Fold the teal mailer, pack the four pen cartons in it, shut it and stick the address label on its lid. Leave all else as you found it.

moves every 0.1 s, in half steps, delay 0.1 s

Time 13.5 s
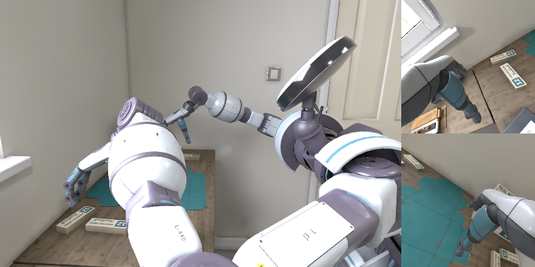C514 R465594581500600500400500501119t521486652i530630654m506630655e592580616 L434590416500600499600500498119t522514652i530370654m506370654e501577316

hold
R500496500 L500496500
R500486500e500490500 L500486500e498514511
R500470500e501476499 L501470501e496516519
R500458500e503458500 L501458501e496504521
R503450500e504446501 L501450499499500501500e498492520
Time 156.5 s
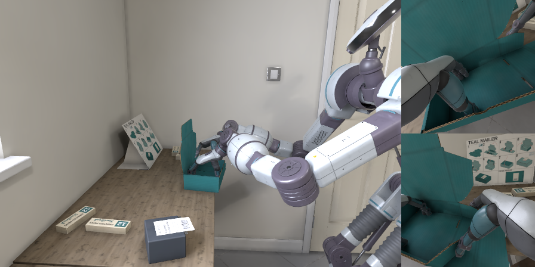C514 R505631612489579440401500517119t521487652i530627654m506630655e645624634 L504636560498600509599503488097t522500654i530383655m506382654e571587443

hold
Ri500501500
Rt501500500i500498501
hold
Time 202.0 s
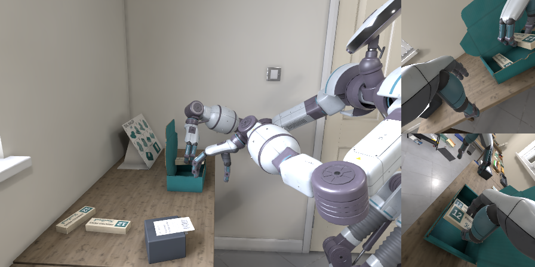C514 R486617578488599509496508400042t522526653i530589655m506588654e590592631 L510611511483599501598517494101t521503654i530382655m506382655e582575399

R480506501
R483506501502500504500
R493508502500500511500
R501510501501500517500
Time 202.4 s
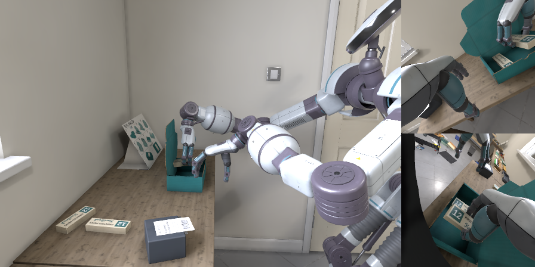C514 R482619578492599509496509400042t522526653i530589655m506588654e587590629 L510611511483599501598517494101t521503654i530382655m506382655e582575399

R504514501501500517500
R504524501500500514500
R503540500502500510500
R501554499500500506500
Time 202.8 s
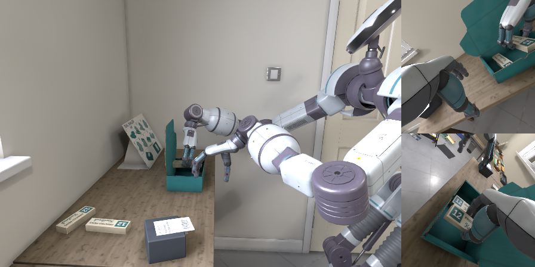C514 R483623579482598510495509401042t522526653i530589655m506588654e592594631 L510611511483599501598517494101t521503654i530382655m506382655e582575399

R501560499
R500554500
R500540500
R499520499
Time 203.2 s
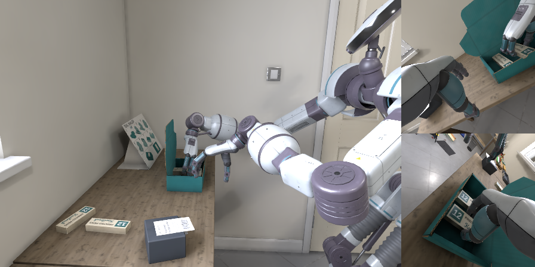C514 R483634579480598509495509401042t522526653i530589655m506588654e595598630 L510611511483599501598517494101t521503654i530382655m506382655e582575399

R500508500
hold
hold
hold
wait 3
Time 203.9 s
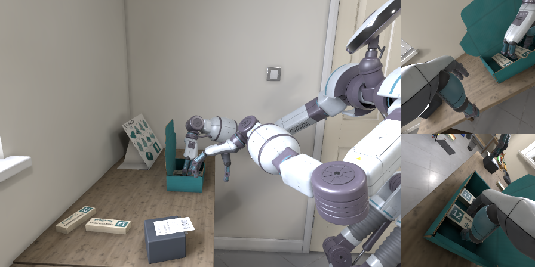C514 R483636579480598509495509400042t522526653i530588655m506588654e595599630 L510611511483599501598517494101t521503654i530382655m506382655e582575399

R500502503t500504500i500497500m500498500
Rt501500500i500499500m500499500
Rt500499500i500501500m500501500
R500502500
Rt500499500i500501500m500502500
Ri500501500
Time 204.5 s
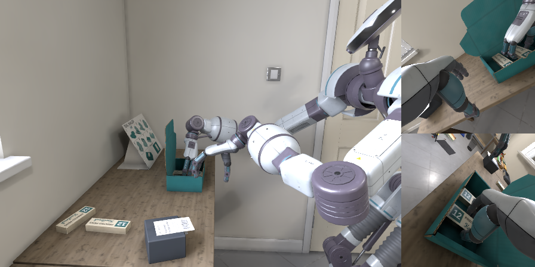C514 R483636579480598509495509400045t522524654i530590655m506590654e595599630 L510611511483599501598517494101t521503654i530382655m506382655e582575399

Rt500495500i500505500m500506500
Rt500493500i500510500m500508500
Ri500511500m500508500
Ri500510500m500504500
Ri500507500m500502500
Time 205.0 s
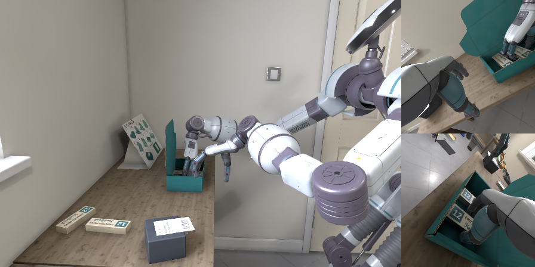C514 R483636579480598509495509401058t522518654i530597655m505597654e595599630 L510611511483599501598517494101t521503654i530382655m506382655e582575399

hold
Rm501502500
Ri500502500
Ri500501500
Ri501500500
Ri500499500m500501500
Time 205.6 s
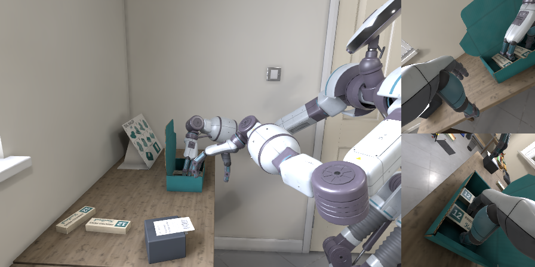C514 R483636579480598509495508400063t522517654i530602654m506599654e595599630 L510611511483599501598517494101t521503654i530382655m506382655e582575399

R500498500 L497500497500498500500t500502500i500497500m500497500
R500478500i500498500 L481502488501494499500t500506500i500494500m500494500
R500452500i500498500 L460504476504486498500t500509499m500491500
R499424499i500498500 L434506460506474500500t500510498i500490498m500489499e496500507
R503416500500502500500m500499500 L416508449507462498500t500510496i500489496m500489497e491502516
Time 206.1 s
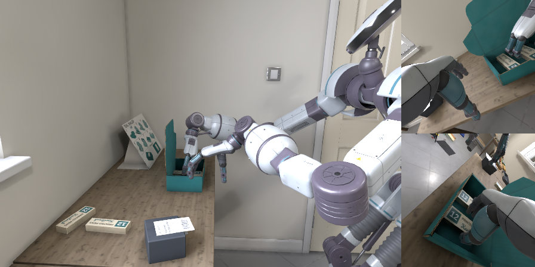C514 R483628579480597510495509401062t522517654i530600654m506600654e594596631 L503611506484599501599516504118t521512652i530374654m506372655e582575400

R523422511497512500500i500499500 L409506445508454500500t500512495i500487495m500489495e485504524
R547442523494526500500 L412508447510452498500t500512493i500489493m500489493e484508532
R568464536490538502500 L419508451508450500500t500511492i500489492m500489492e481508537
R575476540487546502500 L422504454508448500500t502512493i500489492m500488492e479506543
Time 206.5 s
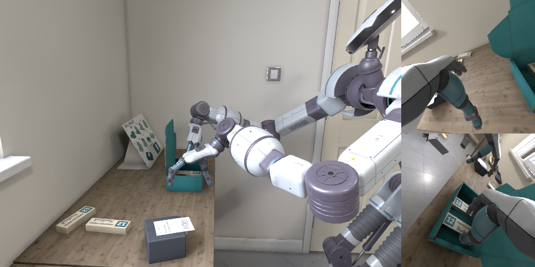C514 R489615581480598510483507402062t522517654i530599654m506599654e597595636 L487613497485599503594513532119t521525647i530361648m506361649e580576404

R576486544486550500500 L425506454508448500500t500510493i500489492m500490492e477506547
R575484546486552500500 L424506453508450500500e475502550
R576484547486550500500 L424508453507450498500e473498555
R578484551486550500500 L422506451507448498500e471494560
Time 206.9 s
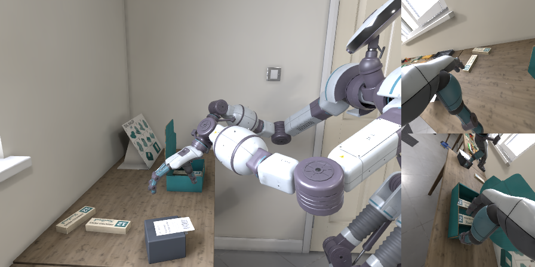C514 R506611591483598507447497415062t522517654i530599654m506599654e622599651 L470614486485599505574508567119t521535639i530349639m506349640e574577415

R581484557487550502500 L419504451508448500500e467490565
R584486560487550502500 L415506450507450501500e465484569
R587488562487548502500e619534508 L414508449506454500500e464476573
R588490567487548502500e618548485 L414506449506458500500e464466576
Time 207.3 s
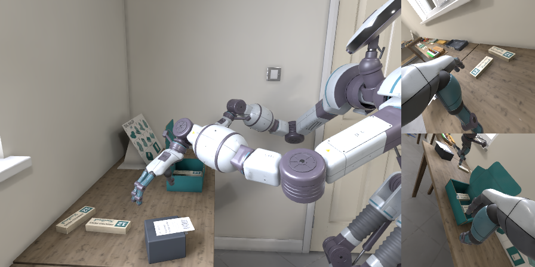C514 R521608601483598504424490436062t522517654i530599654m506599654e640600658 L456616477485599506550503586119t521536639i530349639m506349640e569575425

R591496569489546500500e620546481 L427506456504468501500
R590496568490544499500 L442502465503478503500
R578498554493534499500 L468500481500488503500
R559502536496522499500 L487498493
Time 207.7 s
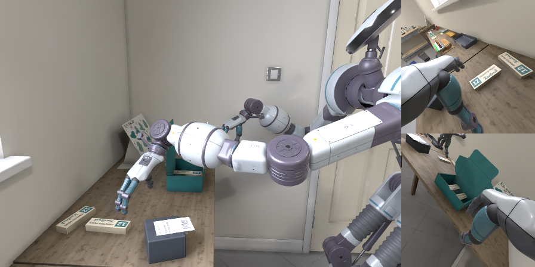C514 R538606615483598501408484464062t522517654i530599654m506599654e664608656 L442617469485599506532499595119t521536639i530349639m506349640e563569438

R532502519499510499500
R512504508
hold
hold
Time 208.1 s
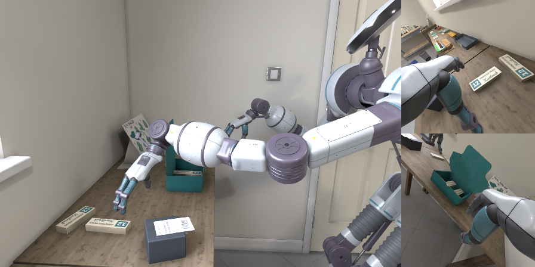C514 R544607618483598501406484471061t522517654i530599654m506599654e674610653 L442617469484599506531500595119t521536639i530349639m506349640e562568440

hold
hold
hold
R499500499 L501500499
hold
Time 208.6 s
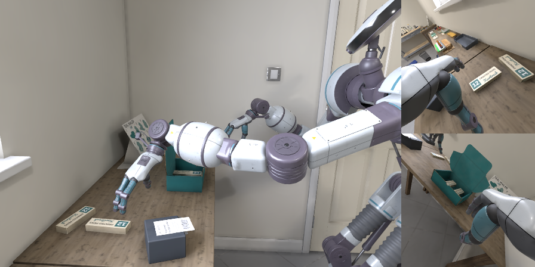C514 R545607618483599501406484471061t522517654i530599654m506599654e674610654 L442617469484599506531500595119t521536639i530349639m506349640e562568440

L500498500
hold
hold
hold
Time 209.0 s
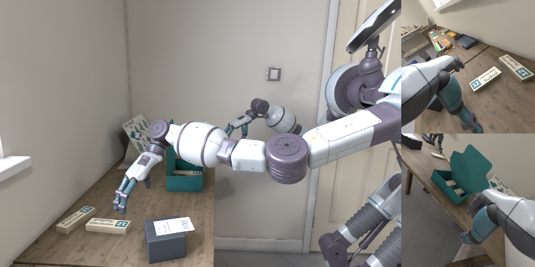C514 R544607618483599501406484470061t522517654i530599654m506599654e674610654 L442616469484599506531500595119t521536639i530349639m506349640e562568440

B503500500
B512499500
R499500499 B525498500
B540496500
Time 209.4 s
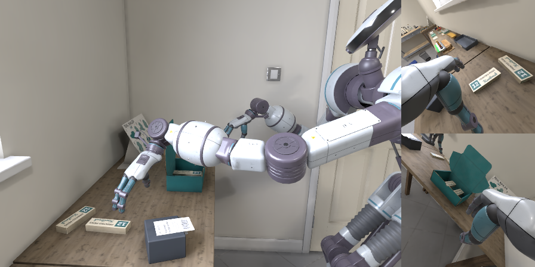C514 R541606618482598501406483470061t522517654i530599654m506599654e669610654 L438615469483598506531500595119t521536639i530349639m506349640e558568440

L492512500 B552495500
B561495500
B565495499
B565495499
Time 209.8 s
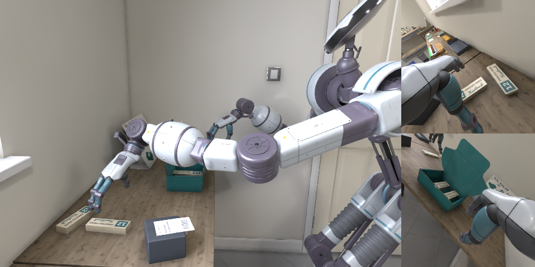C514 R520607619483599501406484470061t522517654i530599654m506599654e653610654 L418617470484599505531500595119t521536639i530349639m506349640e542568440

B562495499
B555495500
B544496500
B531497500
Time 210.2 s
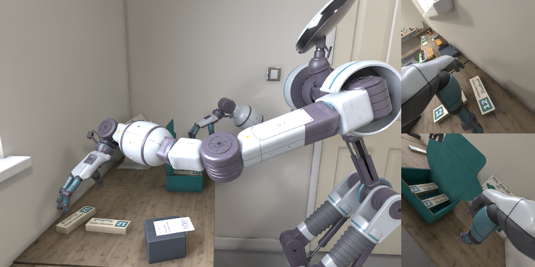C514 R496607620483599501406484471061t522517654i530599654m506599654e628610656 L393617471484599506531500595119t521536639i530349639m506349640e516568442

B517498500
hold
hold
hold
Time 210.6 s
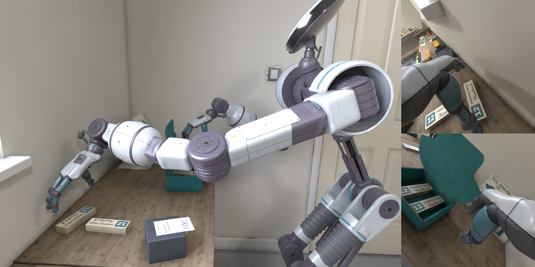C514 R490607621483599501406484471061t522517654i530599654m506599654e619610656 L387617472484599506531500595119t521536639i530349639m506349640e507568442

hold
hold
hold
hold
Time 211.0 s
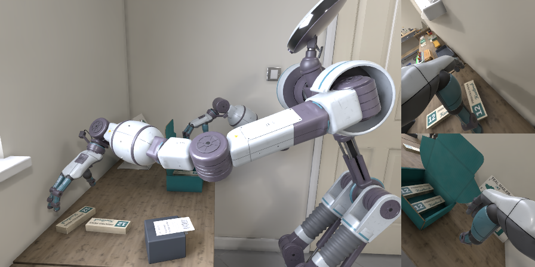C514 R490607621483599501406484471061t522517654i530599654m506599654e620610656 L387617472484599506531500595119t521536639i530349639m506349640e508568442

hold
L500522500497500492500
L497550497494500483500
L496570499492502479500
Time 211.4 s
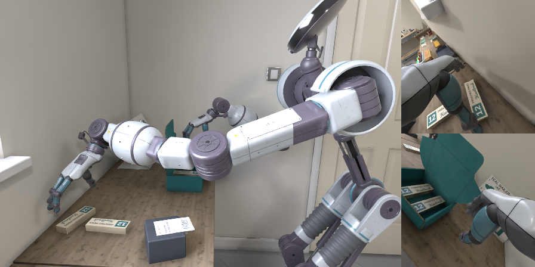C514 R490606621483599501406484471061t522517654i530599654m506599654e619610656 L387619471487599504531500595119t521536639i530349639m506349640e507568444

L496570499492502479500
L500562500494502486500
L501552501497500494500
L501546499
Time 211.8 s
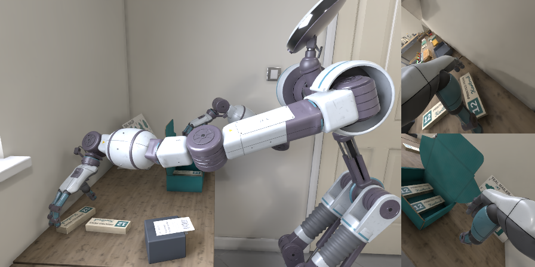C514 R490607621483599501406484471061t522517654i530599654m506599654e619610656 L387633471500600500532500595119t521536639i530349639m506349640e505566457

L500540500
L500526500
hold
hold
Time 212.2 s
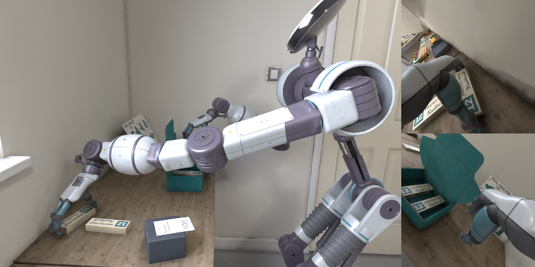C514 R490607621483599501406484471061t522517654i530599654m506599654e619610656 L388640471500600500532500595119t521536639i530349639m506349640e506568461

hold
hold
Lt500496502i500504503m500503503
Lt500494503i500505504m500504504
Li500505504m500504504
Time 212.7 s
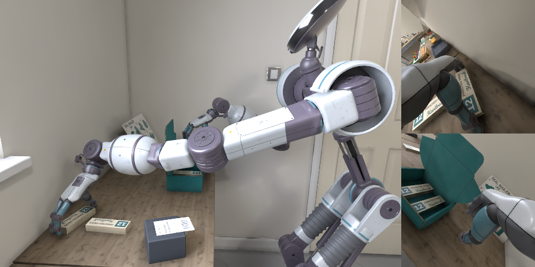C514 R490607621483599501406484471061t522517654i530599654m506599654e619610656 L388639471500600500532500595119t521535639i530349639m506349640e506568461

Lt500497501i500505504m500505504
Lt500504498i500505504m500505504
Lt500506497i500505504m500505504
Li500506504m500505504
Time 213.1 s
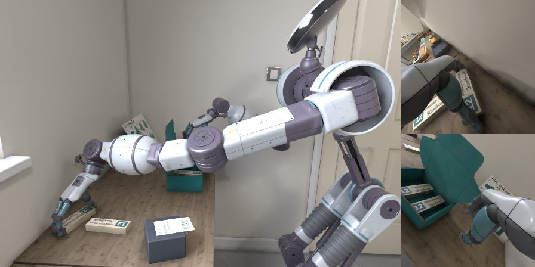C514 R490607621483599501406484471061t522517654i530599654m506599654e619610656 L388639471500600500532500595119t521532641i530356645m506355645e506568461

Lm500506503
Li500501500m500507504
Li500499499m500507504
Lm500507504
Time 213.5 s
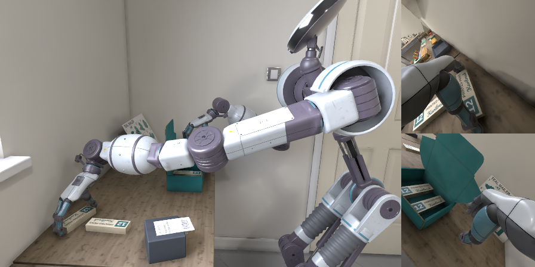C514 R490607621483599501406484471061t522517654i530599654m506599654e619610656 L387639470499600499532501595119t521537639i530361648m506358648e506568461

Lm500509504
Lm500510504
Lm500510504
Lm500511504
Lm500511503
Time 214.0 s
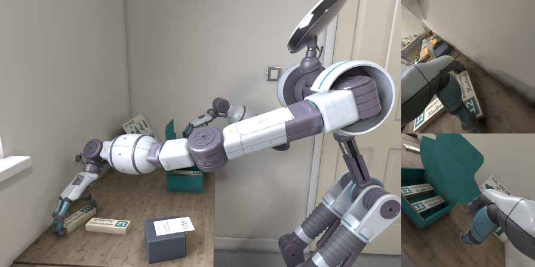C514 R490607621483599501406484471061t522517654i530599654m506599654e619610656 L387638470499600498532502595119t521537639i530359647m506360652e505568461

Lm500512503
Lm500511502
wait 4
Lm500508502
Lt500498502i500501501m500504501
Lt500495503i500504501m500505501
Lt500493504i499505502m500507501
Lt500494503i500505502
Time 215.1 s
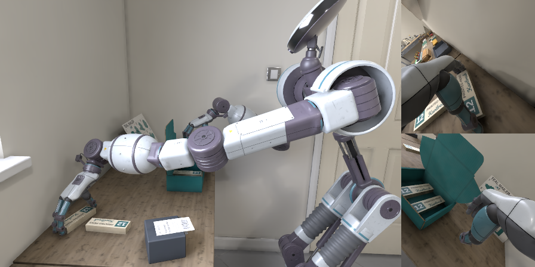C514 R490607621483599501406484471061t522517654i530599654m506599654e619610656 L387638470499600498532502595119t521533641i530362648m506363652e505568461

Lt500495502i500504502m500509502
L500508503t500495502i500505502m500510503
Li500505502
Lm500510503
Lt500498500i500506503
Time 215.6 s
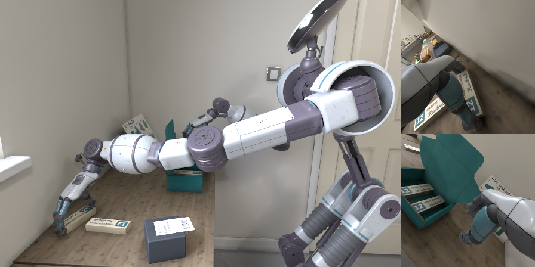C514 R490607621483599501406484471061t522517654i530599654m506599654e619610656 L387638470499600498532502595119t522526645i530364649m506364653e505568461

Lm500510502
Li499507503
hold
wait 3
L500486503
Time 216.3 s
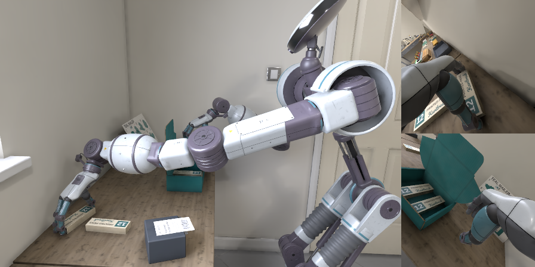C514 R490607621483599501406484471061t522517654i530599654m506599654e619610656 L387638470499600498532502595119t522525644i530364650m505365653e505568461

L504462504506502497500
L516436507504510498500e504498429
L534428510503522500500t497499500i500506502m501507501e513508399
L560438515501532499500
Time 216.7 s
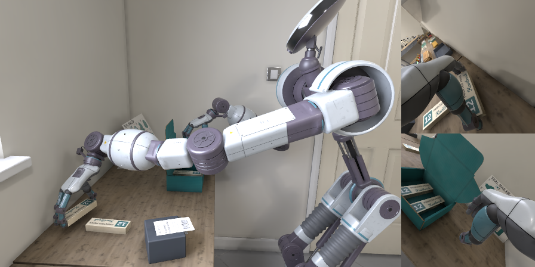C514 R490607621483599501406484471061t522517654i530599654m506599654e619610656 L389630472499600499536501593119t523526644i530365650m505367654e506568455

L576452519501538499500
L593464524501540499500
L603466528501544499500e546526387
L614468531501548496500e549518392
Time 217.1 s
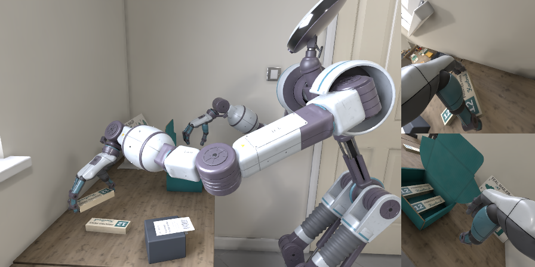C514 R490607621483599501406484471061t522517654i530599654m506599654e620610656 L405620476498600499559502581119t521526644i530365650m506367654e513574431

L620472530501550496500e549514401
L621474532501550496500e551512411
L621480535501550496500e550508418
L620482536501552496500e549502425
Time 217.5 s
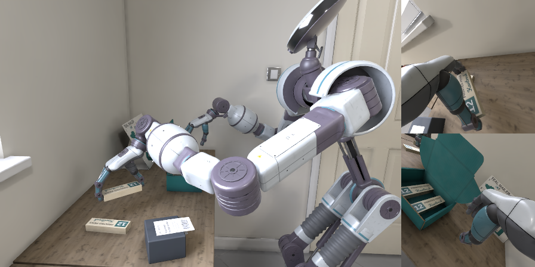C514 R490607621483599501406484471061t522517654i530599654m506599654e619610656 L428614482499600499582502557119t521526644i530365650m506367654e523577411

L619486537501552496500t499498501e547500432
L616488538501554499500e545498438
L612490539501554499500e541498445
L606490539501554496500e537496452
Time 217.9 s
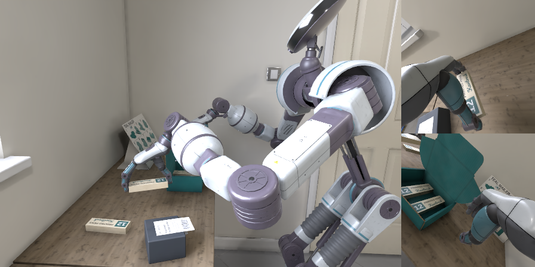C514 R490607621483599501406484471061t522517654i530599654m506599654e620610656 L452611489498600499597502523119t521525645i530365650m506367654e532577397

L599492544501554496500e531494461
L593496547503554497500e526492467
L588498550501554499500e520494475
L581498551501554499500e514494483
